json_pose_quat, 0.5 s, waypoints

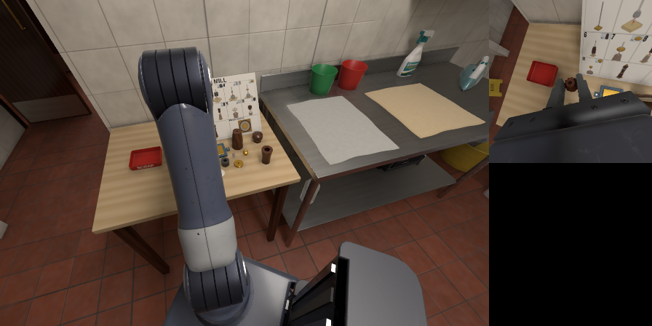R 456 -469 242, 58 -29 -76, -44 -90 0, 25. Camera -32 79 745, 23 -62 -75, -93 -35 0
{"arm": {"position": [0.456, -0.469, 0.242], "rotation": [0.081, 0.914, -0.212, 0.337], "gripper": 0.025}}

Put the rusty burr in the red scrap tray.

{"arm": {"position": [0.607, -0.402, 0.121], "rotation": [0.043, 0.953, -0.150, 0.261], "gripper": 0.000}}
